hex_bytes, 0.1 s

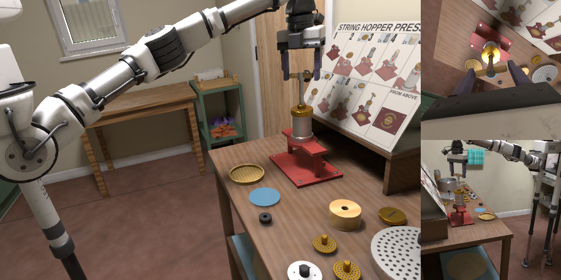R 221 181 764, 0 100 0, 82 0 -58, 72. Base. Camera 467, -6 40 92, 99 15 0

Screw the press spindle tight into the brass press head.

800800800800800800B4D800800800
